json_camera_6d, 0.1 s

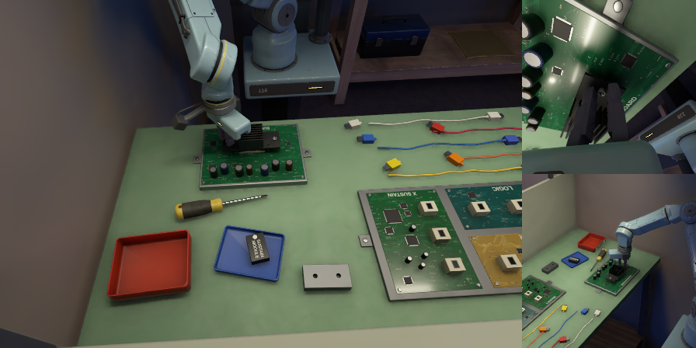R -85 -89 724, 2 61 79, -67 -58 47, 15. Camera 570, -3 -61 -79
{"arm": {"position": [-0.085, -0.089, 0.724], "rotation": [-0.746, 0.533, -0.400, -0.666, -0.582, 0.467], "gripper": 0.015}}

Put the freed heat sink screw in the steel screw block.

{"arm": {"position": [-0.081, -0.091, 0.724], "rotation": [-0.946, 0.236, -0.220, -0.322, -0.747, 0.582], "gripper": 0.015}}
